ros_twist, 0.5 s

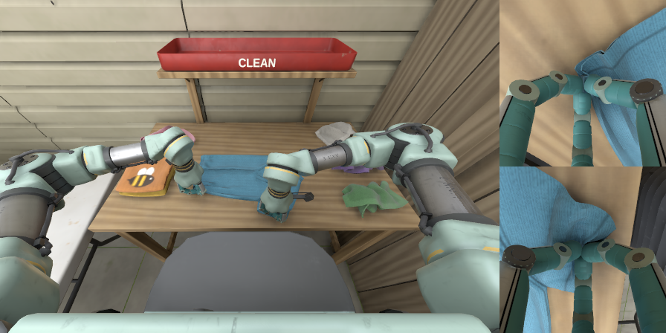R 363 -82 12, 4 -3 -100, -84 54 -5, 0, tips 0 -10 143, 5 4 141, -5 4 142. L 453 199 12, 5 0 -100, 100 -7 5, 0, tips 0 9 142, 7 -4 141, -7 -5 141. Base. Head 0 48. Camera 103 1 540, 67 0 -75, 0 -100 0

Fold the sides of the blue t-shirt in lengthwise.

right_twist: {linear: {x: 0.011, y: -0.002, z: 0.031}, angular: {x: 0.00, y: 0.00, z: 0.00}}
right_gripper: {position: 0.029}
right_thumb: {thumb_x: 0.000, thumb_y: 0.000, thumb_z: 0.000}
right_index: {index_x: 0.000, index_y: 0.000, index_z: 0.000}
right_middle: {middle_x: 0.000, middle_y: 0.000, middle_z: 0.000}
left_twist: {linear: {x: 0.005, y: 0.000, z: 0.023}, angular: {x: 0.00, y: 0.00, z: 0.00}}
left_gripper: {position: 0.027}
left_thumb: {thumb_x: 0.000, thumb_y: 0.000, thumb_z: 0.000}
left_index: {index_x: 0.000, index_y: 0.000, index_z: 0.000}
left_middle: {middle_x: 0.000, middle_y: 0.000, middle_z: 0.000}
cmd_vel: {linear: {x: 0.000, y: 0.000}, angular: {z: 0.000}}
head: {pan: 0.00, tilt: 0.00}
